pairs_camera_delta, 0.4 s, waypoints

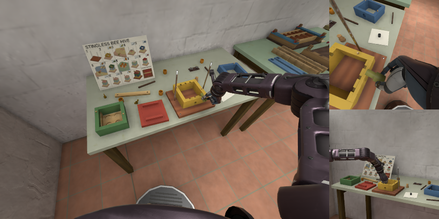R 225 -56 695, -51 30 80, 86 11 51, 9, tips 16 23 104, 16 53 105, 6 38 53, -8 36 47, -18 35 43. Base. Camera 644, 0 -60 -80

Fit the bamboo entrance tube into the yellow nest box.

position x=-17 y=+42 z=+41 rotation rx=-4.0 ry=+0.3 rz=+1.7 grip=-9 thumb thumb_x=+1 thumb_y=+19 thumb_z=-7 index index_x=+1 index_y=-20 index_z=-8 middle middle_x=+0 middle_y=-1 middle_z=+0 ring ring_x=+0 ring_y=+0 ring_z=+0 little little_x=+0 little_y=+0 little_z=+0
